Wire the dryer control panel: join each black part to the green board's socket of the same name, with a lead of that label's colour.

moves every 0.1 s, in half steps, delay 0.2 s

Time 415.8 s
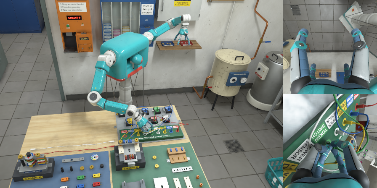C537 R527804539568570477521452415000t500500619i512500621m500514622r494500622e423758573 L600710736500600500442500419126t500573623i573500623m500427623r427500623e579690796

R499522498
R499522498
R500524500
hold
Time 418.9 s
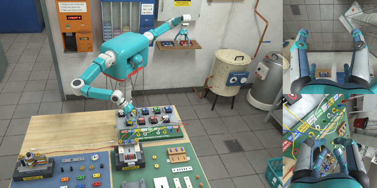C537 R496769536565572477514458410031t500478623i522500623m500522623r478500623e393728572 L600710736500600500442500419126t500573623i573500623m500427623r427500623e579689796

R459496496543542499500
R460496497543542499500
R461496496540542498500
R463498495540540498500
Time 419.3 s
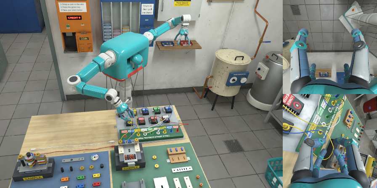C537 R487769535560578481484489402031t500478623i522500623m500522623r478500623e389726575 L600710736500600500442500419126t500573623i573500623m500427623r427500623e579689796

R466498496540540498500
R468498495541542500500
R468498495541542500500
R467500493542542497500
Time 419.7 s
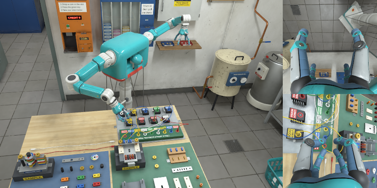C537 R479769534555582488454518413031t500478623i522500623m500522623r478500623e386725576 L600710736500600500442500419126t500573623i573500623m500427623r427500623e579689796

R467502493540540498500
R468504492540540498500
R469506494540542498500
R469508494543542499500e495494503
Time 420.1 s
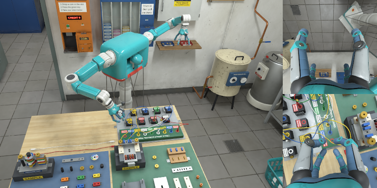C537 R472769533554584497430543442031t500478623i522500623m500522623r478500623e385725578 L600710736500600500442500419126t500573623i573500623m500427623r427500623e579689796

R470510492543542499500e497496502
R470516492540540498500
R471520493540540498500
R473522492540542498500
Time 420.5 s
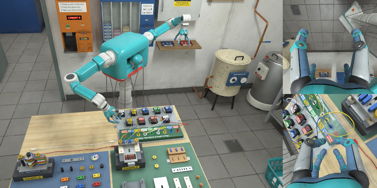C537 R465772531556583506419556483031t500478623i522500623m500522623r478500623e384725579 L600710736500600500442500419126t500573623i573500623m500427623r427500623e579690796

R475526491540542498500
R477534492540540498500
R481538490540540498500
R482550492537536500500
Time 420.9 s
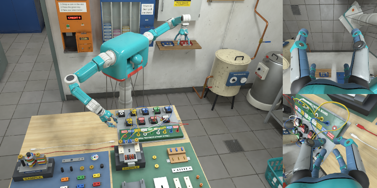C537 R460779530560579513421555527031t500478623i522500623m500522623r478500623e384729580 L600710736500600500442500419126t500573623i573500623m500427623r427500623e579690796

R484558495530530500500
R489558497518518499500
R495550498
R498528501
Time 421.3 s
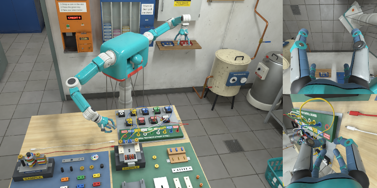C537 R457791528563575517431546556031t500478623i522500623m500522623r478500623e386736580 L600710736500600500442500419126t500573623i573500623m500427623r427500623e579690796

R500508500
hold
R498498501
R499500498
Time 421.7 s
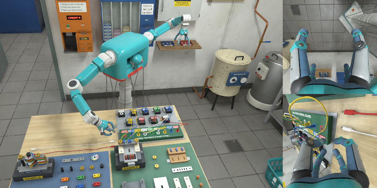C537 R456795528563576516431546556031t500478623i522500623m500522623r478500623e387739580 L600710736500600500442500419126t500573623i573500623m500427623r427500623e579690796

R499514487
R499532473
R501552465
R502564467
R501558481
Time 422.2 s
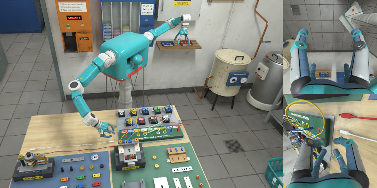C537 R456800524563576516431546556031t500478623i522500623m500522623r478500623e393743578 L600710736500600500442500419126t500573623i573500623m500427623r427500623e579690796

R501540493
R499520498
hold
hold
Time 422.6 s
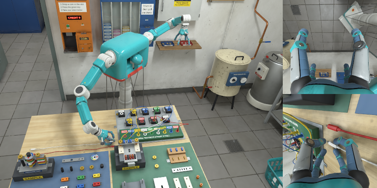C537 R457811520564575517431546555028t500478623i520500622m500520622r478500623e400749576 L600710736500600500442500419126t500573623i573500623m500427623r427500623e579690796

Ri503500501m500503501
Rt500504500i499500501m500499501r503500500
Rt500505500i498500501m500498501r504500500
Rt500505500i498500501m500498501
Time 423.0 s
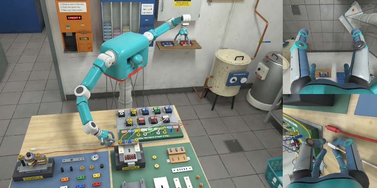C537 R457811520563576516431546555027t500478623i519500622m500519622r478500623e400749576 L600710736500600500442500419126t500573623i573500623m500427623r427500623e579690796

Rt500505500i497500501m500497501r504500500
Rt500505500i503500501m500503501r504500500
Rt500505500r504500500
Rt500505500r504500500
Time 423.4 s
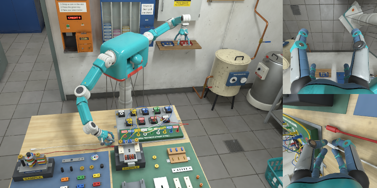C537 R457811520563576516431546555018t500484623i516500623m500516623r482500623e400749576 L600710736500600500442500419126t500573623i573500623m500427623r427500623e579690796

Rt500505500i503500501m500503501r505500500
Rt500505500r505500500
Rt500505500r505500500
Rt500505500r505500500
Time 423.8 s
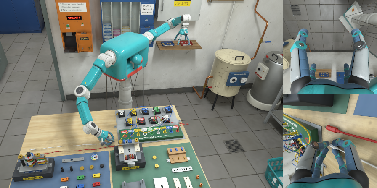C537 R457812520563576516431546555012t500490623i516500622m500516622r487500623e400749576 L600710736500600500442500419126t500573623i573500623m500427623r427500623e579690796

Rt500505500r505500500
Rt500500499r506500499
Rr507500499
Rt500508495i493500497m500493497r510500494
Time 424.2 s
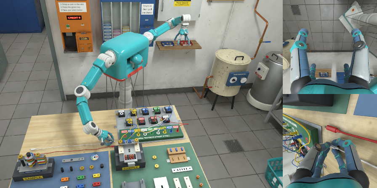C537 R457812520563576516431546555009t500494624i516500622m500516622r491500624e400749576 L600710736500600500442500419126t500573623i573500623m500427623r427500623e579690796

Rt500510496i492500497m500492497r511500493
Rt500510495i491500496m500491496r511500492
Rt500510495i491500496m500491496r512500492
hold
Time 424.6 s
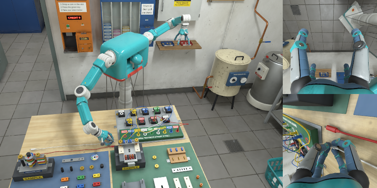C537 R457812520563576516431546555006t500495623i515500622m500515622r493500623e400749576 L600710736500600500442500419126t500573623i573500623m500427623r427500623e579690796

hold
R499498503
R499494503
R498492501
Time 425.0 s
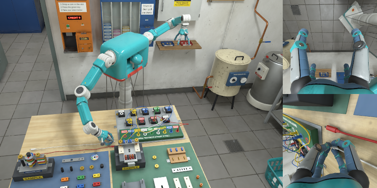C537 R457812520563576516431546555006t500495623i514500621m500515622r493500623e400749576 L600710736500600500442500419126t500573623i573500623m500427623r427500623e579690796

R498490501t500510494i491500496m500490495r513500492
Rt500511494i490500495m500488494r514500491
R500494500t500512493i489500494m500487493r516500490
Ri488500494m500486493r517500490
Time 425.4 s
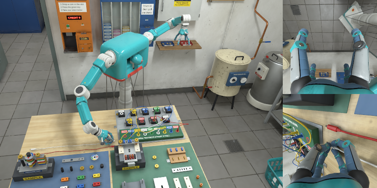C537 R457811520563576516431546555005t500496623i514500621m500515622r493500623e399748576 L600710736500600500442500419126t500573623i573500623m500427623r427500623e579690796

Rt500513492i487500493m500485492r518500488
Rt500514491i486500492m500484491r519500487
Ri485500491m500483490r521500486
Rt500515490i484501491m500482490r522500485
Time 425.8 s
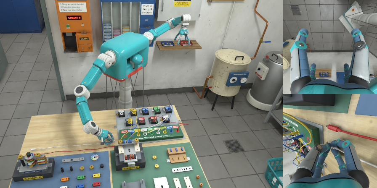C537 R457810520563576516431546555004t500497623i513500621m500514621r493500623e399748576 L600710736500600500442500419126t500573623i573500623m500427623r427500623e579690796

Ri483501490m499481489r523500484
Rt500516489i482501489m499480488r524500483
Rt500517488i481501488m499479487r525500482
Rt500518487i480501487m499478486r526500480
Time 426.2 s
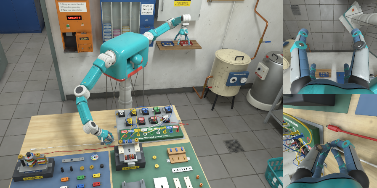C537 R457810520563576516431546555003t500497623i513500621m500514621r493500623e399748576 L600710736500600500442500419126t500573623i573500623m500427623r427500623e579690796

Ri479501486m499477485
Rt500519486i478501485m499476484r527500478
Ri477501484m499475483r528500477
Rt500520485i476501483m499474482r529500476
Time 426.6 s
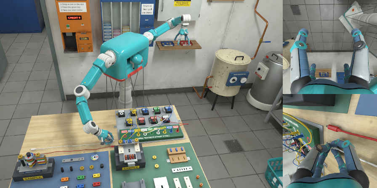C537 R457810520563576516431546555002t500498622i513500621m500514621r493500623e399748576 L600710736500600500442500419126t500573623i573500623m500427623r427500623e579690796

Rt500520484i475501482m499473481r530500475
Rt500521483i474501481m499472479r531500473
Ri473501480m499471478r532500472
Rt500522482i473501479m499470477r533500471
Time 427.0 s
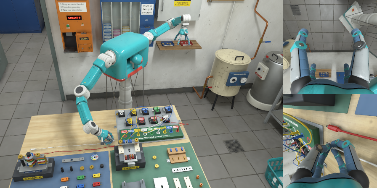C537 R457810520563576516431546555002t500499622i512500621m500514621r493500623e399748576 L600710736500600500442500419126t500573623i573500623m500427623r427500623e579690796

Ri472501479m499470477r533500470
Ri472501479m499469477
Ri472501478m499469476
Ri472501478m499469476
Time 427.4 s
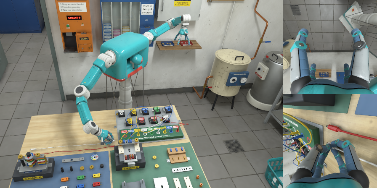C537 R457810520563576516431546555001t500499621i512500621m500514621r493500623e399748576 L600710736500600500442500419126t500573623i573500623m500427623r427500623e579690796

Ri472501478m499469476
Ri472501478m499469476
Ri472501478m499469476
Ri472501478m499469476
Ri472502479m499469476
Ri472502479m498469476
Ri472502479m498469476
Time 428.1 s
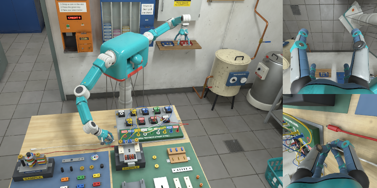C537 R457810520563576516431546555001t500499621i512500621m500514621r493500623e399748576 L600710736500600500442500419126t500573623i573500623m500427623r427500623e579690796

Ri473502478m498469476
Ri473502478m498469476
Ri473502478m498469476
Ri473502478m498469476
Ri473502478m498469476
Ri473502478m498469475
Ri473502478m498469475
Ri473502478m498469475
Rt500517487i478502485m498475483r527500479
R498500501t500506497i492501496m499491496r510500495
R498504501t500499500i501500500m500501500r499500500
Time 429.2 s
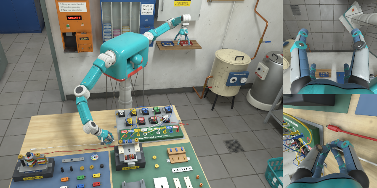C537 R457810520563576516431546555001t500499621i512500621m500514621r493500623e399748576 L600710736500600500442500419126t500573623i573500623m500427623r427500623e579690796

R500500500t500498500i502500500m500502500r498500500
R501494502t500497499i503500500m500503500r498500499
R501490502t500497499i503500499m500503499r498500499
R501492502t500485500i513500500m500512500r489500499
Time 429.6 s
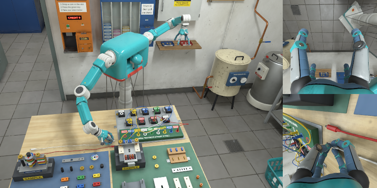C537 R457811520563576516431546555007t500496622i515500622m500517622r490500624e399748576 L600710736500600500442500419126t500573623i573500623m500427623r427500623e579690796

R503494501t500484501i512500501m500512501
Ri507500501m500507501r491500500
Rt500494501i500500501m500500501
Ri496500501m500496501
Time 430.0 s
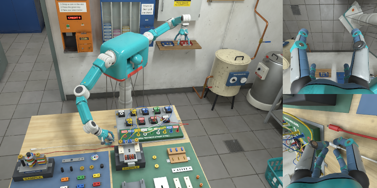C537 R457810521563576516431546555030t500482622i525500622m500527622r482500623e399748576 L600710736500600500442500419126t500573623i573500623m500427623r427500623e579690796

Rm500495501
Rt500499500m500496500
hold
R500504500
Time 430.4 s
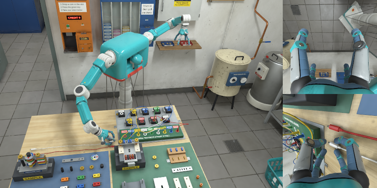C537 R457810521563576516431546555031t500479623i522500623m500524623r479500623e399748576 L600710736500600500442500419126t500573623i573500623m500427623r427500623e579690796

R500508500
R498510501
R498508501
R499508503
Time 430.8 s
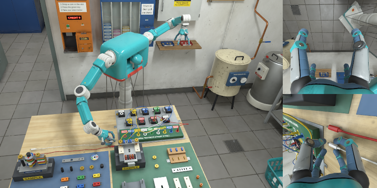C537 R457811520563576516431546555030t500478623i521500623m500521623r479500623e400749576 L600710736500600500442500419126t500573623i573500623m500427623r427500623e579690796

hold
Ri503500501m500502501
Rm500503502
Ri504500501
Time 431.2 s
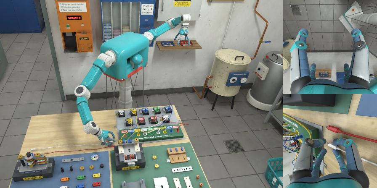C537 R457811520563576516431546555028t500478623i520500622m500520622r479500623e400749576 L600710736500600500442500419126t500573623i573500623m500427623r427500623e579690796

hold
Rt500504500i498500501m500498501r504500500
Ri497500501m500497501
Rt500504500m500497501r504500500
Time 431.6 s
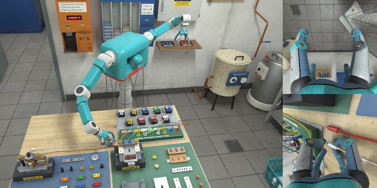C537 R457811520563576516431546555027t500478623i520500622m500519622r479500623e400749576 L600710736500600500442500419126t500573623i573500623m500427623r427500623e579690796

Rt500504500i497500500m500496500r505500500
Rt500504500i502500500m500501500r505500500
R499504503t500504500m500502500r505500500
Rt500504500i502500501r505500500
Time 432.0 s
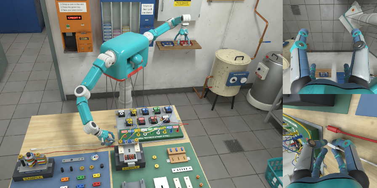C537 R457811520563576516431546555018t500484623i516500623m500515623r484500623e400749576 L600710736500600500442500419126t500573623i573500623m500427623r427500623e579690796

Rt500504500i502500501r505500500
Rt500504500r505500500
Rt500504500r505500500
Rt500504500r505500500
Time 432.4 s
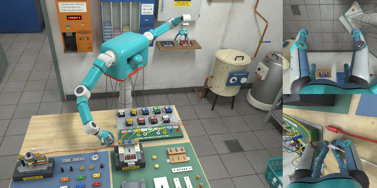C537 R457812520563576516431546555014t500488623i516500622m500516622r489500623e400749576 L600710736500600500442500419126t500573623i573500623m500427623r427500623e579690796

Rt500504500r506500500
Rt500505500
Rt500505500
Rt500505497i495500498m500495498r510500494
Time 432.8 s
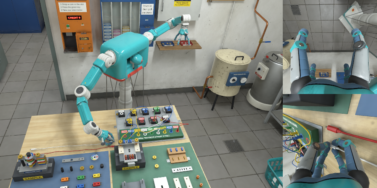C537 R457812520563576516431546555010t500492624i516500622m500516622r493500624e400749576 L600710736500600500442500419126t500573623i573500623m500427623r427500623e579690796

Rt500518486i476500485m500476485r528500477
Rt500528474i463500469m500463468r540500457
Rt500531470i461500462m500461462r542500449
Rt500528472
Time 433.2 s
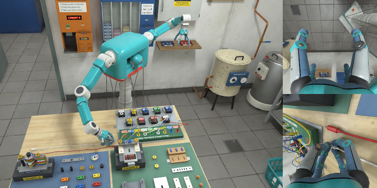C537 R457812520563576516431546555004t500495622i514500621m500513621r495500623e400749576 L600710736500600500442500419126t500573623i573500623m500427623r427500623e579690796

Rt500527474
Rr541500450
hold
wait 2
R498500501
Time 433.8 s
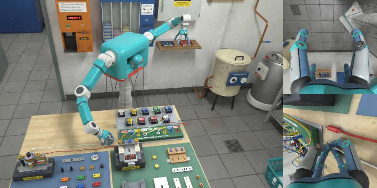C537 R458812520564575516431546555001t500497620i513500621m500512621r495500623e400749576 L600710736500600500442500419126t500573623i573500623m500427623r427500623e579690796

R497478502
R497450504498496501500
R499422507489488497500t500523480i466500471m500467470r538500460
R501410513481478495500t500520484i471500478m500471477r534500468
R499414519471470493500
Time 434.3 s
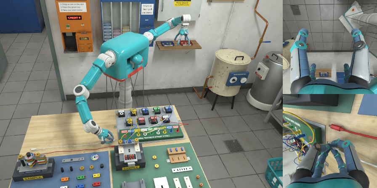C537 R457805521563576517429547553001t500497620i513500621m500512621r495500623e395744577 L600710736500600500442500419126t500573623i573500623m500427623r427500623e579690796

R501426522464462493500
R500436525461458492500t500522481i467500473m500468472r537500462e467466511
R502442529461458492500i468500474m500468473r536500463
R502446533463460491500t500520484i470500477m500471477r534500468
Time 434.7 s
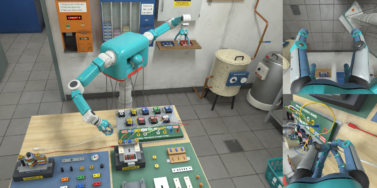C537 R458787525563576515423560522002t500497621i513500621m500512621r495500623e387735579 L600710736500600500442500419126t500573623i573500623m500427623r427500623e579689796

R503452537463460491500
R502458540461460492500
R504466544462460494500
R504472548464458493500
